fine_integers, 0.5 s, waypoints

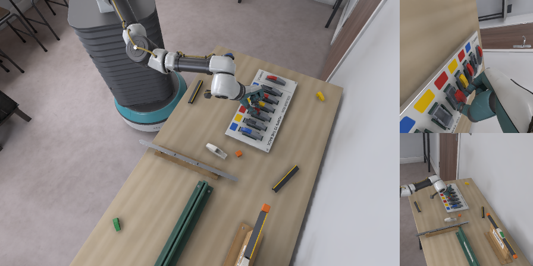R 499 -703 55, 44 -48 -76, 62 77 -12, 4, tips 16 33 124, 16 59 125, 7 45 63, -10 43 56, -22 41 51. Base. Camera 213 -1148 825, 6 45 -89, 98 -20 -4
49859,-70336,5472,7771,23620,-4465,362,1619,3342,12366,1577,5875,12481,692,4534,6307,-991,4306,5610,-2171,4132,5083,0,0,0

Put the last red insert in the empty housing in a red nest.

50364,-70393,4139,7251,23934,-4300,0,1749,4339,12064,1716,4886,12125,688,4539,6304,-1003,4331,5598,-2133,4132,5082,0,-3,0
